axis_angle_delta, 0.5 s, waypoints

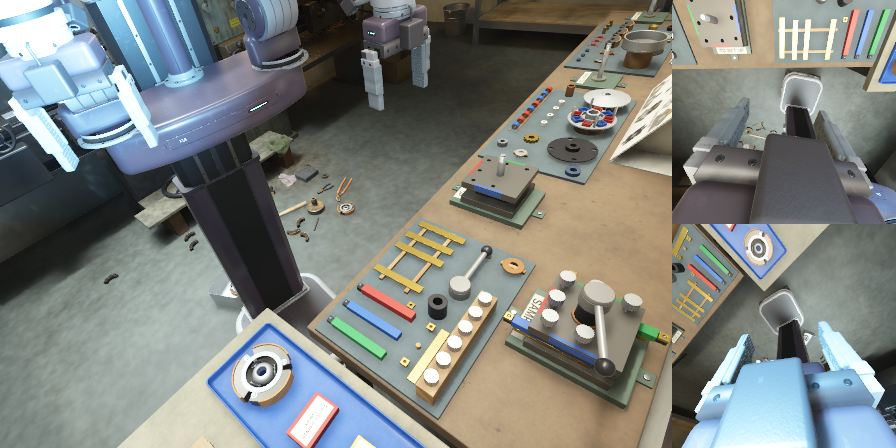R 328 -207 411, 0 0 -100, -34 -94 0, 94. L 389 238 327, 0 0 -100, 0 -100 0, 94. Base. Camera 863 -199 613, -66 35 -67, 59 79 -16

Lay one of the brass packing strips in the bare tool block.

right position: 0.2 -0.2 -0.1; rotation: 0.14 0.99 -0.01 0.2
left position: 0.2 -0.2 0.0; rotation: 0.16 0.99 0.00 0.3
base: 9.2 -1.2 -10.0
